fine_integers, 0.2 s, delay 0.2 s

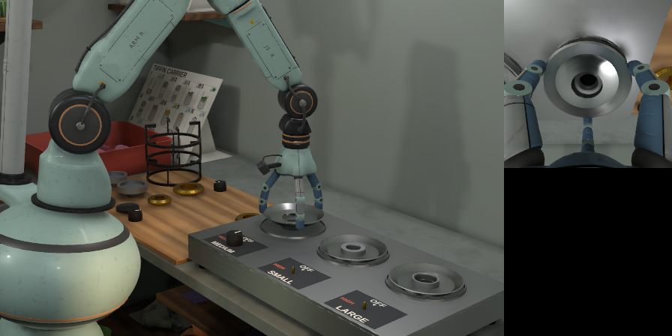R 388 -177 111, -1 0 -100, 51 86 -1, 129, tips 0 -75 148, 62 35 149, -63 36 149. Base. Camera -638 -1339 673, 59 75 -29, 79 -61 1
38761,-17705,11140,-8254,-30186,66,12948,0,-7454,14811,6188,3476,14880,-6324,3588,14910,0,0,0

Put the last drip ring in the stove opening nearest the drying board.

38788,-17557,10837,-8265,-30200,98,11488,0,-5186,15100,3455,1629,15081,-3723,1787,15210,-2,0,0
